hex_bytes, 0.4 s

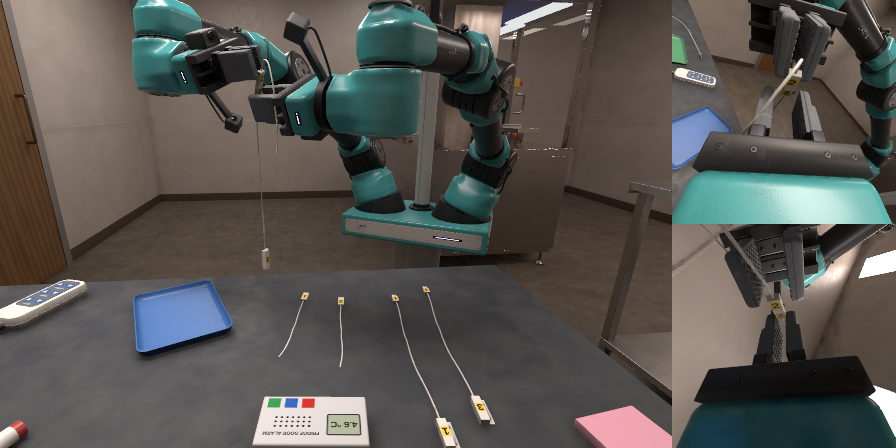R -119 -60 548, 87 0 -49, 45 -37 81, 9. L -103 -6 564, -87 -1 49, 45 -38 81, 26. Camera 323, 0 31 95, 100 0 0

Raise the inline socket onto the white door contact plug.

82F7D77FD86F82D823FF87F47FF78C800800800BA0
